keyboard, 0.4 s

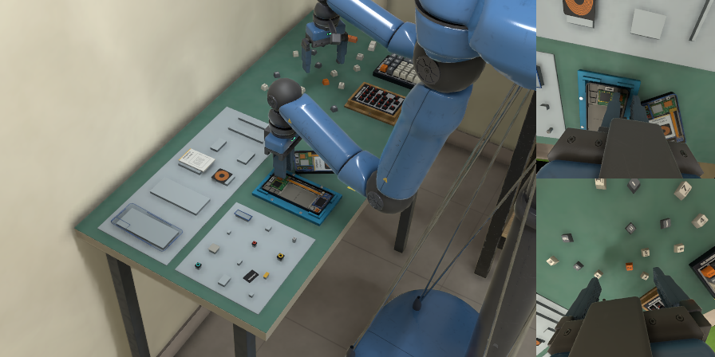R 149 1162 1609, 0 100 0, 92 0 39, 94. L 35 1199 1230, 0 100 0, 54 0 84, 21. Base. Camera 2128, 0 71 71, 100 0 0

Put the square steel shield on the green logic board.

L> a31 r13 s45 z4
